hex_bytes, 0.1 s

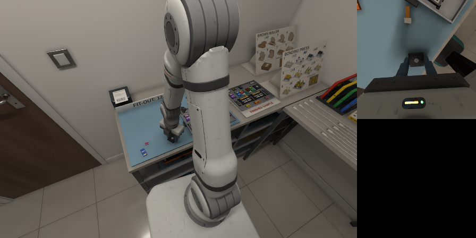R -32 653 395, 0 100 1, 83 0 -56, 39. Base. Head -17 52. Camera 697, 0 78 62, 100 0 0

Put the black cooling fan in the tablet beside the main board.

87A81D7C67F67ED81CB22800800800800800
